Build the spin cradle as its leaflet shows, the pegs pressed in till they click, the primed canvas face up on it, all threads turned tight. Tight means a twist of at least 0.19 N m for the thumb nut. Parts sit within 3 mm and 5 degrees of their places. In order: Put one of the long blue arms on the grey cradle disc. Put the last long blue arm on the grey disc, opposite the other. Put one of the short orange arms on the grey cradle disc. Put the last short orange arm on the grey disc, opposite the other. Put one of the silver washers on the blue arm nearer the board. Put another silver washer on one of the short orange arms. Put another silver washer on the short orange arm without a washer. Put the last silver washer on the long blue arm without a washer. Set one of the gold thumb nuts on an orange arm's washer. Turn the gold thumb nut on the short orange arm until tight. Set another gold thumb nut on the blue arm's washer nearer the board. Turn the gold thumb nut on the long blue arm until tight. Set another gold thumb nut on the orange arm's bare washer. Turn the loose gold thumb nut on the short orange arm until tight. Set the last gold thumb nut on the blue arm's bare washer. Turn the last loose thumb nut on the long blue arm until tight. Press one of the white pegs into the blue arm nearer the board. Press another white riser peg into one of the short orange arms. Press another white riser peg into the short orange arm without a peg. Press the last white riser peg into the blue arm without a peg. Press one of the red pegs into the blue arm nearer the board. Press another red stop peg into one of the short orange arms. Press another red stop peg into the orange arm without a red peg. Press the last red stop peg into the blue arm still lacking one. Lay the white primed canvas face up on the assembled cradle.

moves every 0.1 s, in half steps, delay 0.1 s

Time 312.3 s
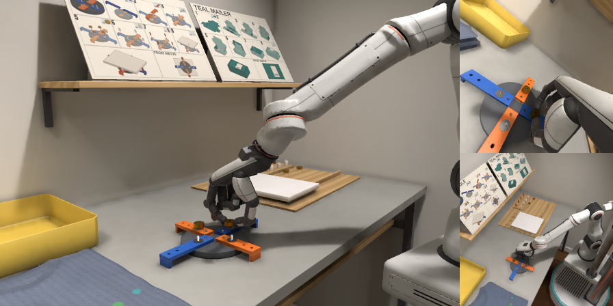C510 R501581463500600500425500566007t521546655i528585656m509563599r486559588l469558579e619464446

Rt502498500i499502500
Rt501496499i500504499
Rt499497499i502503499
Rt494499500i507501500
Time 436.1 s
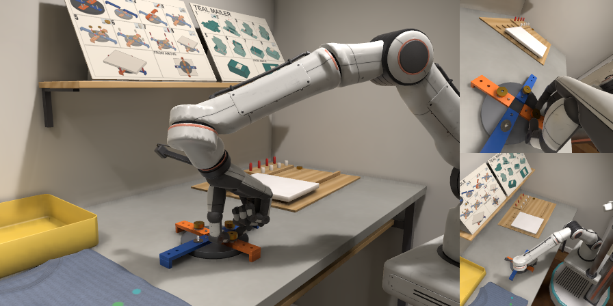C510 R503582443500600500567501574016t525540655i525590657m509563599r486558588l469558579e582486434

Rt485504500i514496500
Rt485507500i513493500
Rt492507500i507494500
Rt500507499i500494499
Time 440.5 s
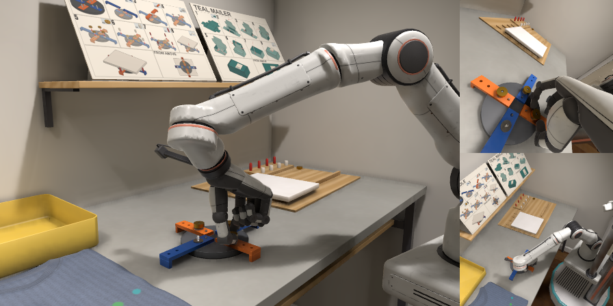C510 R503582443500600500567501574005t508547654i541583656m509563599r486558588l469558579e582486434

Rt506505500
Rt505503499
Rt506502499i497497499
Rt507501498i495498498
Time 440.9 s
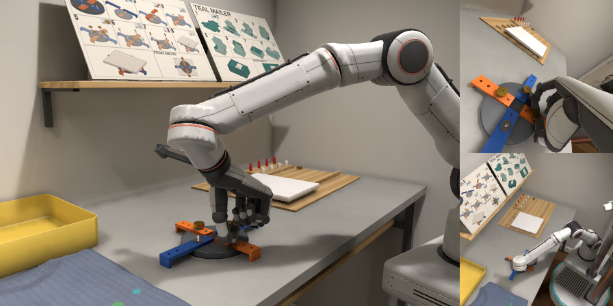C510 R503582443500600500567501574002t511550655i538581656m509563599r486558588l469558579e582486434

Rt508501499i494498498
Rt509502498i493498498
Rt510503498i494498498
Rt510504498i494497498
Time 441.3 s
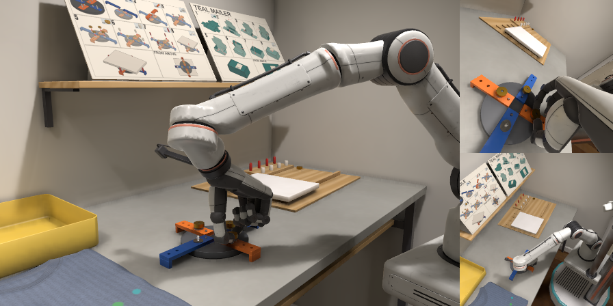C510 R503582443500600500567501574008t518545655i529584657m509563599r486558588l469558579e582486434

Rt509505498
Rt505499500i498501500
Rt503497500i499504500
Rt502495499i499506500
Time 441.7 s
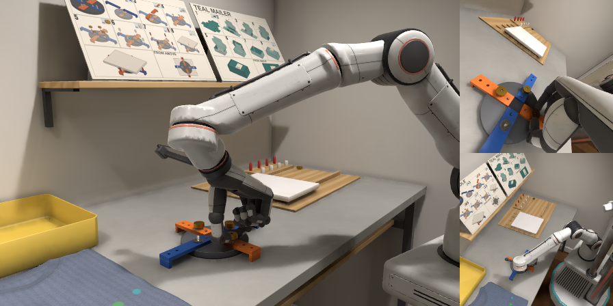C510 R503582442500600500567500574012t525542655i525587657m509563599r486558588l469558579e582486434

Rt498497500i501504500
Rt491499500i507501500
Rt486503500i513497500
Rt485507500i514494500
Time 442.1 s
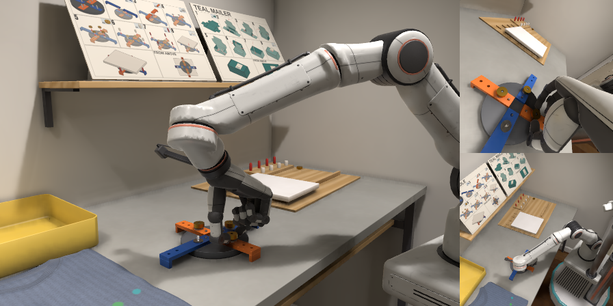C510 R503582443500600500567501574015t516540655i533589657m509563599r486558588l469558579e582486434

Rt491507500i509493500
Rt498507499i501493499
Rt504508499i496493498
Rt505508499i495493498
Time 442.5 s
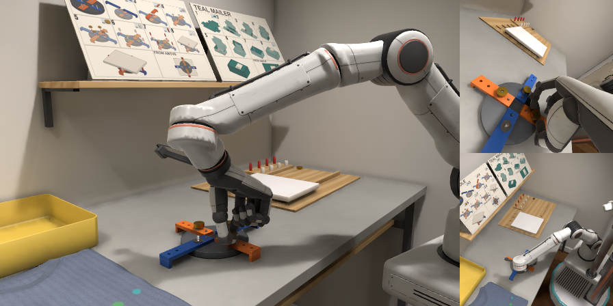C510 R503582443500600500567501574002t509549654i539581656m509563599r486558588l469558579e582486434

Rt505504499i496496498
Rt506503499
Rt507502499i496497498
Rt508502499i494498498
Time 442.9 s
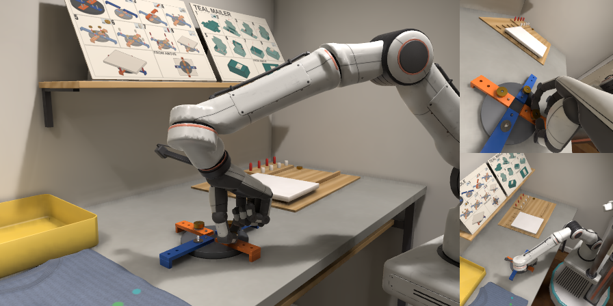C510 R503582443500600500567501574003t511549655i537581657m509563599r486558588l469558579e582486434

Rt509502498i493498498
Rt510502498i493497498
Rt510503498i494497498
Rt509504498
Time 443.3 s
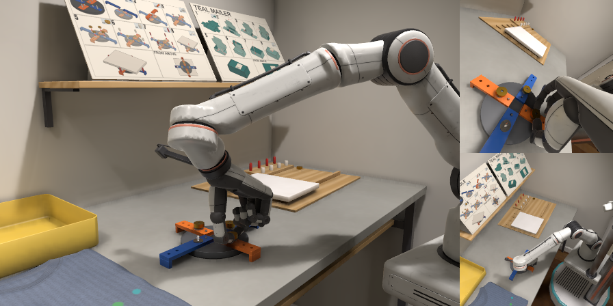C510 R503582443500600500567501574008t520545655i527585657m509563599r486558588l469558579e582486434

Rt507505498
Rt504498500i499502500
Rt503495500i499505500
Rt501495500
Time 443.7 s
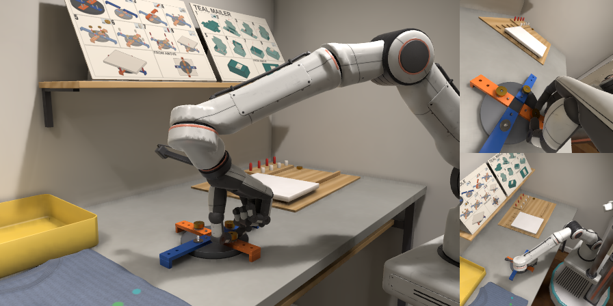C510 R503582443499600500567500574013t525542655i525587657m509563599r486558588l469558579e582486434

Rt495498500i505503500
Rt487502500i511499500
Rt484505500i514495500
Rt488507499i511493499
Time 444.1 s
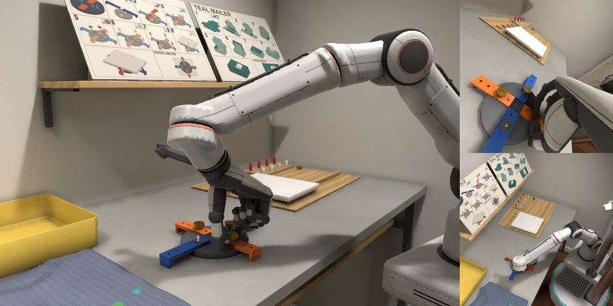C510 R503582443500600500567501574013t513542655i536588657m509563599r486558588l469558579e582486434

Rt495507499i504494499
Rt502507499i498493499
Rt505508499i495493499
Rt506505500
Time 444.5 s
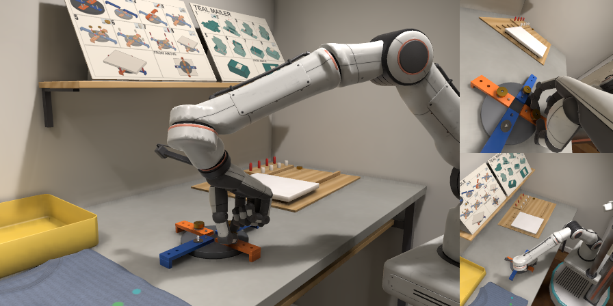C510 R503582443500600500567501574002t509549654i540581656m509563599r486558588l469558579e582486434

Rt505503499i496496498
Rt506502499i496497498
Rt507502498i495497497
Rt509502498i494498497
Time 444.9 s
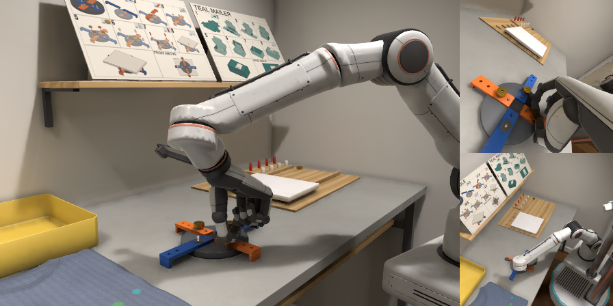C510 R503582443500600500567501574004t513548655i536582657m509563599r486558588l469558579e582486434

Rt510502498i494497497
Rt510503498i494497498
Rt509504498i495496498
Rt507505498
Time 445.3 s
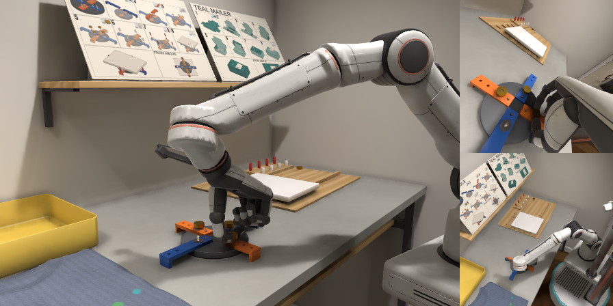C510 R503582443500600500567501574008t521545655i528585657m509563599r486558588l469558579e582486434

Rt504499500i498501500
Rt502496500i498504500
Rt502495500i499506500
R501500502t497497500i502504500
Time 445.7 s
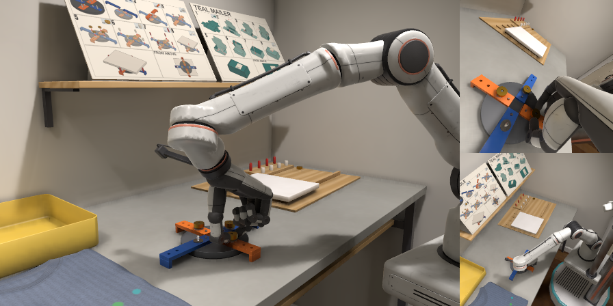C510 R503582443500600500567501574013t525542655i525588657m509563599r486558588l469558579e582486434

Rt490500500i509500500
Rt485504500i514496500
Rt485506500i513494500
Rt492507500i507494500
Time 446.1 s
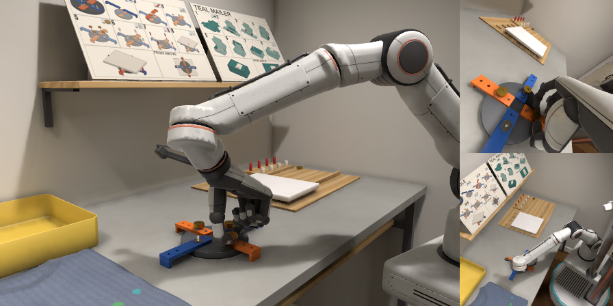C510 R503582443500600500567501574012t513542655i537588657m509563599r486558588l469558579e581486434

Rt500507499i500493499
Rt505508498i496492498
Rt505507499i495493498
Rt505503500i496496499
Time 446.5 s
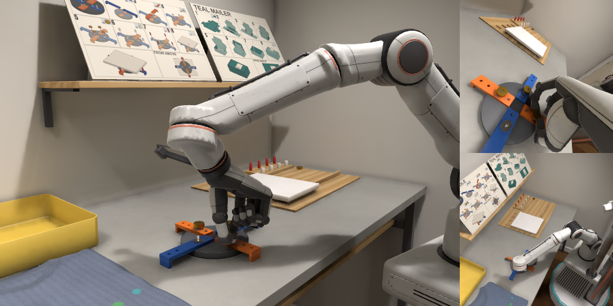C510 R503582443500600500567501574000t510551654i539580656m509563599r486558588l469558579e581486434

Rt505502499i496497498
Rt507501499i495498498
Rt508501498i494498497
Rt509502498i494498498
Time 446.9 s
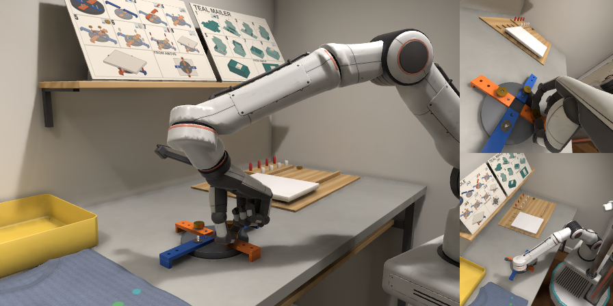C510 R503582443500600500567501574004t513548655i535582657m509563599r486558588l469558579e581486434

Rt509503498i494497498
Rt509504498i494497498
Rt508504498
hold
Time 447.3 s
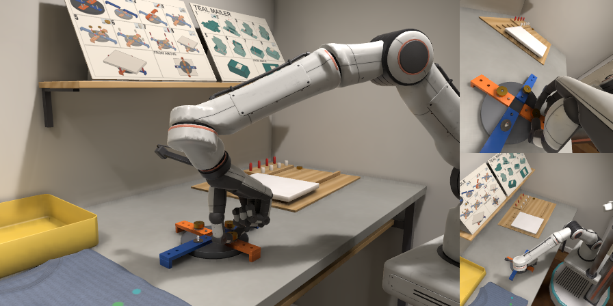C510 R503582442500600500567501574009t522545655i527585657m509563599r486558588l469558579e582486434

Rt503497500i499503500
Rt502495500i499506500
Rt500495500i500505500
Rt493498500i506502500
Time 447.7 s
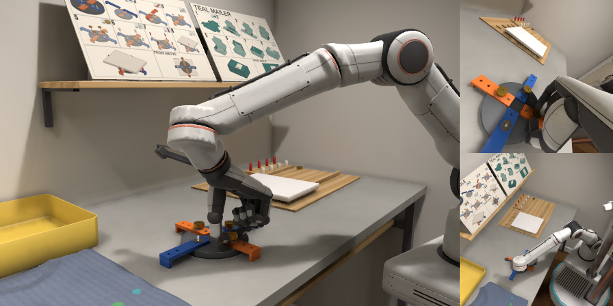C510 R503582443500600500567501574015t526541655i525589657m509563599r486558588l469558579e582486434

Rt487502500i512498500
Rt484506500i514494500
Rt489507500i510493500
Rt497507499i503494499
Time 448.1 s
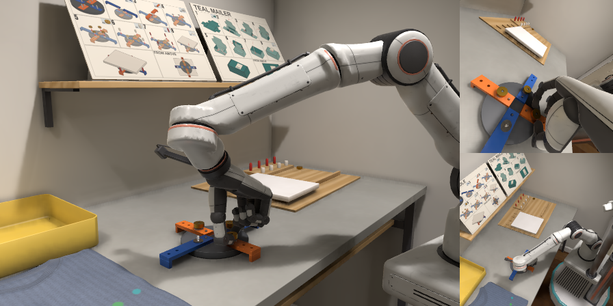C510 R503582443500600500567501574010t510543655i539586657m509563599r486558588l469558579e581486434

Rt503508499i497493498
Rt505508499i495493498
Rt505504500
Rt505502499i496497499
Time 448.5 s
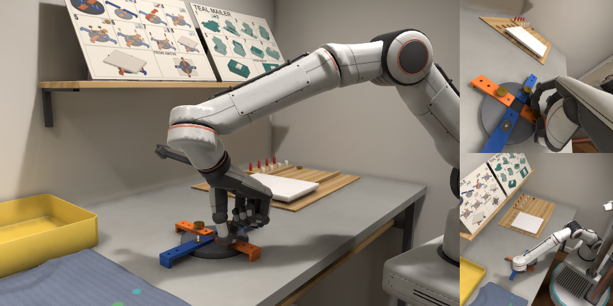C510 R503582443500600500567501574000t510551654i539580656m509563599r486558588l469558579e581486434

Rt506502498i496498498
Rt508501499i495498498
Rt509501499i494498498
Rt509502498i493498498
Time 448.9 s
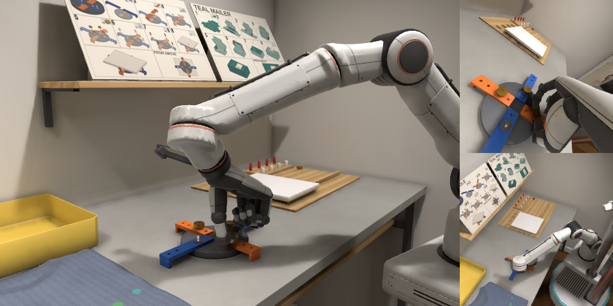C510 R503582443500600500567501574005t514547655i535583657m509563599r486558588l469558579e582486434

Rt509503498i493497498
Rt509504498
Rt508505498i498496498
Rt504499500i499502500
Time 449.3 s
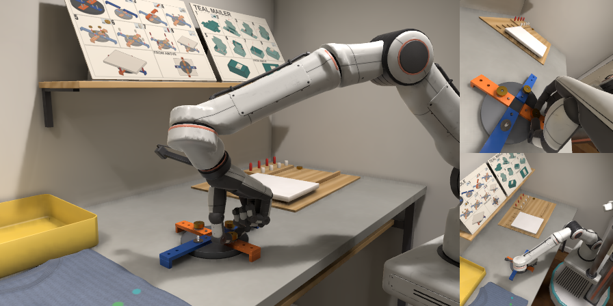C510 R503582442500600500567500574009t524544655i526585657m509563599r486558588l469558579e582486434

Rt502496500i499505500
Rt501496500i499506500
Rt496497500i503503500
Rt489501500i510499500
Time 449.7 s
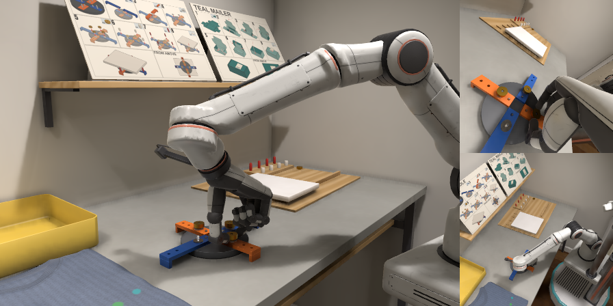C510 R503582443500600500567500574016t525540655i525590657m509563599r486558588l469558579e581486434

Rt484505500i514495500
Rt486507500i512494500
Rt494507499i506494499
Rt501507499i499493499
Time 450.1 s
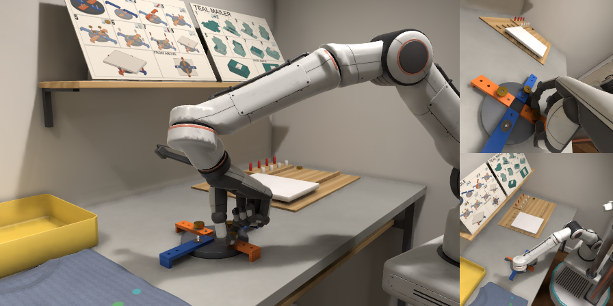C510 R503582443500600500567501574008t508545655i541585657m509563599r486558588l469558579e581486434

Rt505508498i495492498
Rt506505499
hold
Rt506502499i496497498
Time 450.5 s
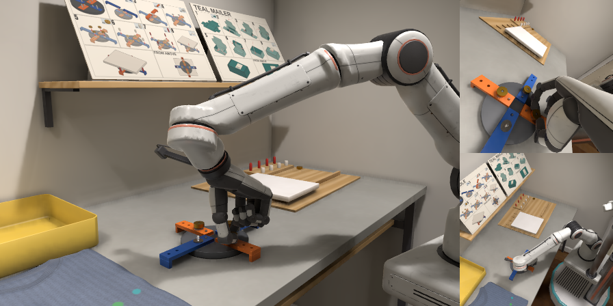C510 R503582443500600500567501574001t510550654i538580656m509563599r486558588l469558579e581486434

Rt507502499i495498498
Rt509501499i494498498
Rt510502498i494498498
Rt510503498i493497498
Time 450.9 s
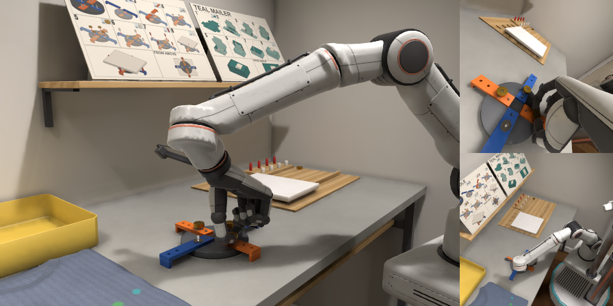C510 R503582443500600500567501574006t515546655i533583657m509563599r486558588l469558579e582486434

Rt510504498i494497498
Rt508505498
Rt505499500i498501500
Rt503497500i499504500
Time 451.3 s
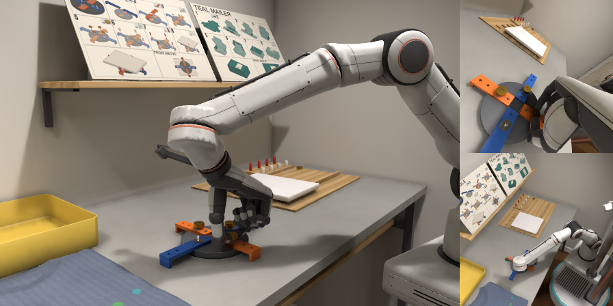C510 R503582442500600500567500574010t524544655i525585657m509563599r486558588l469558579e582486434

Rt502495500i499505500
Rt499496500i501504500
Rt492499500i507501500
Rt486503500i513497500
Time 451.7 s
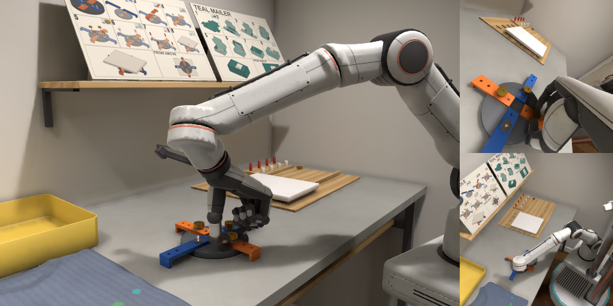C510 R503582443500600500567501574017t524539655i526590657m509563599r486558588l469558579e581486434

Rt485507500i514494500
Rt491507499i509493499
Rt498507499i501493499
Rt503507499i496493499
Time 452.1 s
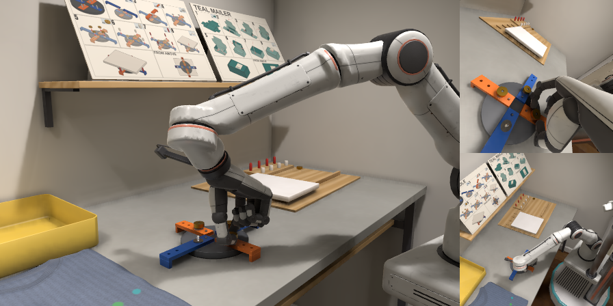C510 R503582443500600500567501574005t508547654i541582656m509563599r486558588l469558579e581486434

Rt505507499i495493498
Rt505504499i496495498
Rt506503499i497496498
Rt507502499i496497498
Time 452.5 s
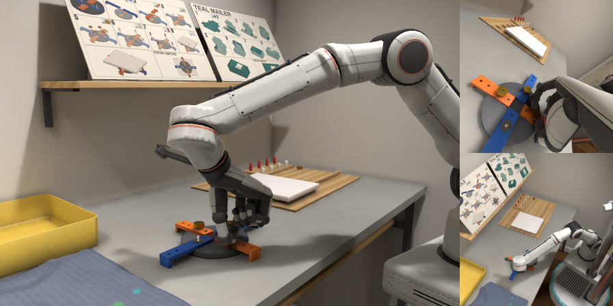C510 R503582443500600500567501574002t510550655i538581657m509563599r486558588l469558579e581486434

Rt508502499i494498498
Rt509502498i493498497
Rt510502498i493497498
Rt510503498i494496498
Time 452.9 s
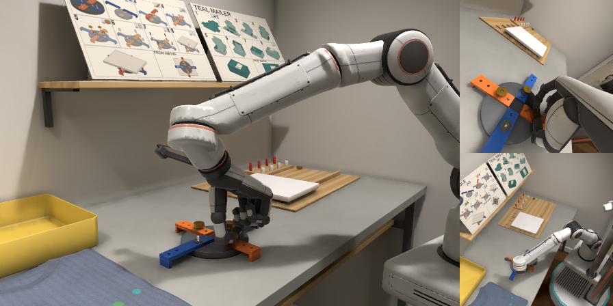C510 R503582443500600500567501574007t518546655i530585657m509563599r486558588l469558579e582486434

Rt509504498i496496498
Rt507505498
Rt503498500i498502500
Rt502495500i499505500
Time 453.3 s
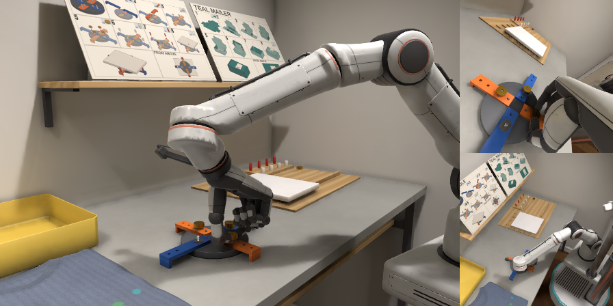C510 R503582442500600500567501574009t524544655i526585657m509563599r486558588l469558579e582486434

Rt500495500i499505500
Rt495497500i505503500
Rt488502500i511499500
Rt484506500i514495500
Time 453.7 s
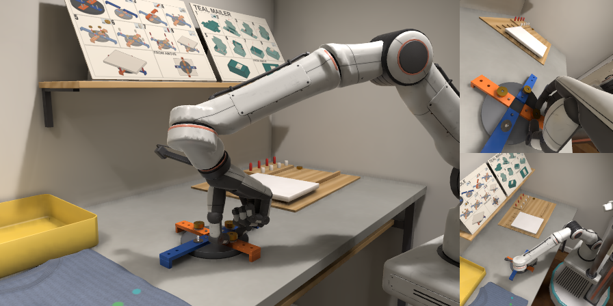C510 R503582443500600500567501574016t519540655i531590657m509563599r486558588l469558579e581486434

Rt488507499i511493499
Rt495507499i504493499
Rt502507499i498493499
Rt505508499i495493498
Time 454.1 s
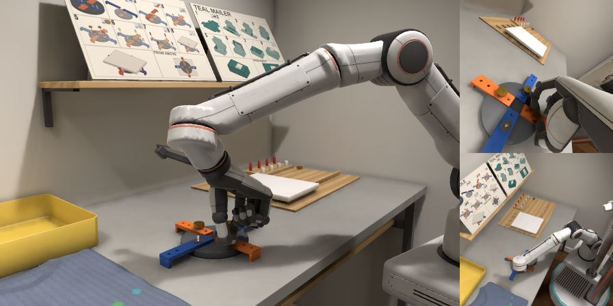C510 R503582443500600500567501574003t509549654i540581656m509563599r486558588l469558579e581486434

Rt505505500
Rt505503499
Rt506502499i496497498
Rt507501499i494497498
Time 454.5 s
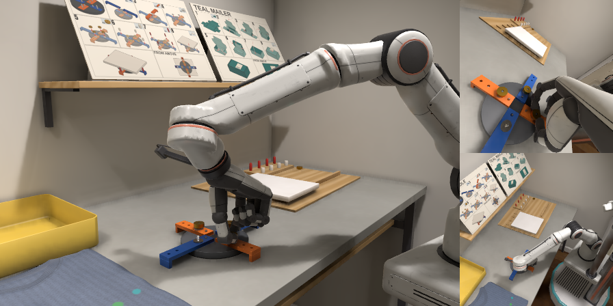C510 R503582443500600500567501574002t512549655i538581657m509563599r486558588l469558579e581486434

Rt508501499i493498498
Rt509502498i493497498
Rt509503498i494497498
Rt509504498i495496498
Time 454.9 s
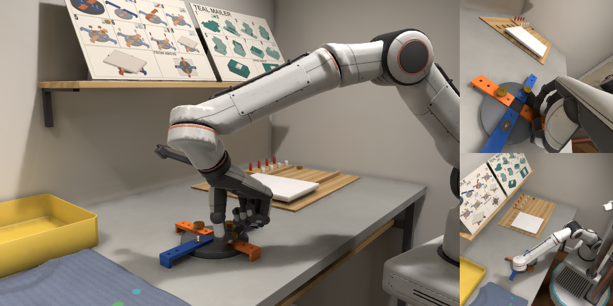C510 R503582443500600500567501574007t518545655i530584657m509563599r486558588l469558579e582486434

Rt508505498
Rt504499500i498502500
Rt502496500i499505500
Rt501495500i499506500
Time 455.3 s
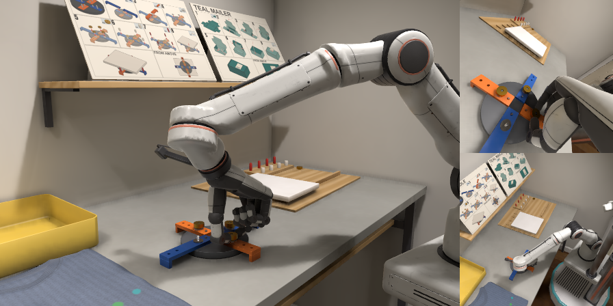C510 R503582442500600500567501574011t525543655i525586657m509563599r486558588l469558579e582486434

Rt497497500i502504500
Rt491500500i509500500
Rt485504500i514496500
Rt486506499i514493499
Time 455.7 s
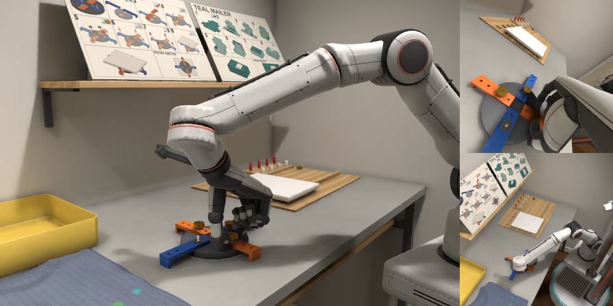C510 R503582443500600500567501574014t516541655i534589657m509563599r486558588l469558579e581486434

Rt492507499i507493499
Rt500507499i500493499
Rt504508499i495493498
Rt505507499i495493498
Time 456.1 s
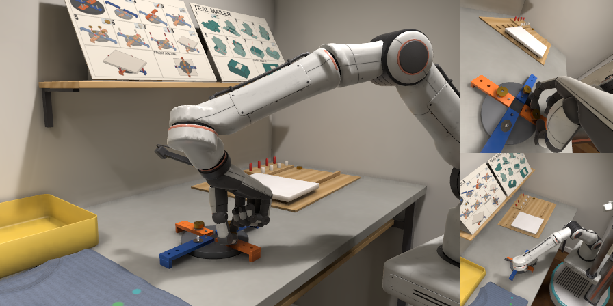C510 R503582443500600500567501574002t509549654i540581656m509563599r486558588l469558579e581486434

Rt505503500i497496499
Rt505502499i496497498
Rt507501499i495498498
Rt508501499i494498498
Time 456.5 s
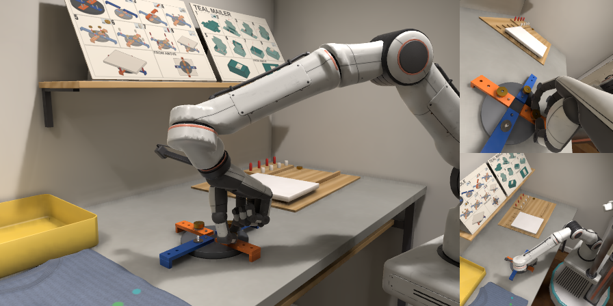C510 R503582443500600500567501574002t512549655i537581657m509563599r486558588l469558579e581486434

Rt509502498i494498498
Rt510502498i494497498
Rt509504498i494497498
Rt508505498
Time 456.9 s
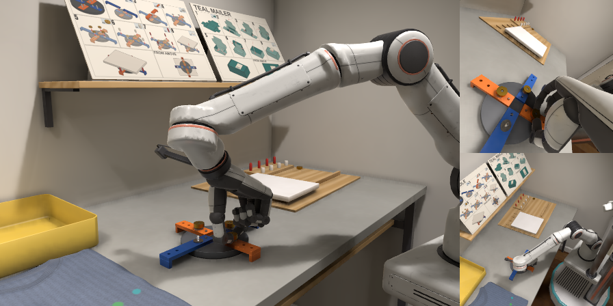C510 R503582443500600500567501574008t520545655i529584657m509563599r486558588l469558579e582486434

Rt506506498
Rt504498500i499503500
Rt503495500i499506500
Rt500496500i500505500
